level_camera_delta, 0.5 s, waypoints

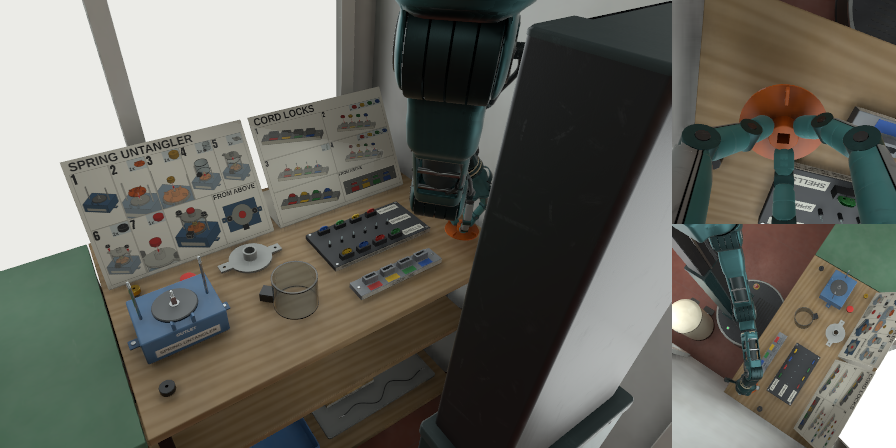R 316 687 917, 1 100 0, -94 1 -34, 21, tips 0 -19 152, 16 9 152, -17 10 152. Base. Camera 759, 0 60 80, 100 0 0

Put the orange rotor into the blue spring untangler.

R500386499499500500484t500508497i490495495m511493494
